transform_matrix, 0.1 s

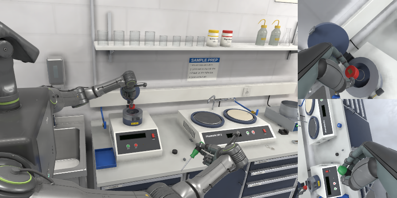R 777 134 304, -39 91 -15, 61 14 -78, 19, tips 18 36 148, 28 72 150, 7 73 149, -12 51 67, -26 50 60. L 569 726 289, 0 0 -100, -18 -98 0, 18, tips 18 -33 148, 18 -85 149, 8 -53 77, -12 -50 69, -26 -49 62. Camera 263 -644 902, 28 88 -38, 96 -28 5
right matrix: 0.687 0.614 -0.389 0.777 0.393 0.136 0.909 0.134 0.611 -0.778 -0.148 0.304; gripper: 0.019; thumb: 0.018 0.036 0.148; index: 0.028 0.072 0.150; middle: 0.007 0.073 0.149; ring: -0.012 0.051 0.067; little: -0.026 0.050 0.060
left matrix: 0.984 -0.176 0.003 0.569 -0.176 -0.984 0.004 0.726 0.002 -0.004 -1.000 0.289; gripper: 0.018; thumb: 0.018 -0.033 0.148; index: 0.018 -0.085 0.149; middle: 0.008 -0.053 0.077; ring: -0.012 -0.050 0.069; little: -0.026 -0.049 0.062

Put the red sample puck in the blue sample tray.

right gripper: 0.004; thumb: 0.020 0.055 0.142; index: 0.026 0.061 0.146; middle: 0.007 0.065 0.145; ring: -0.012 0.052 0.066; little: -0.025 0.049 0.061
left matrix: 0.960 -0.279 -0.011 0.548 -0.278 -0.960 0.027 0.706 -0.018 -0.023 -1.000 0.296; gripper: 0.003; thumb: 0.018 -0.038 0.146; index: 0.019 -0.079 0.149; middle: 0.008 -0.053 0.076; little: -0.025 -0.049 0.063
